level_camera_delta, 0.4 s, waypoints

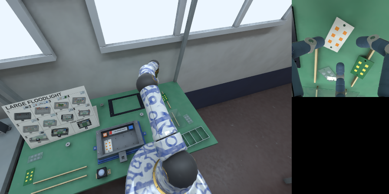R 55 755 699, 0 100 1, 100 0 0, 62, tips 0 -39 141, 34 20 140, -34 19 141. Base. Camera 1604, 0 77 64, 100 0 0

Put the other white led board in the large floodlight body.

R501543502500500501499t500500499i499500500m500501500 B500500500
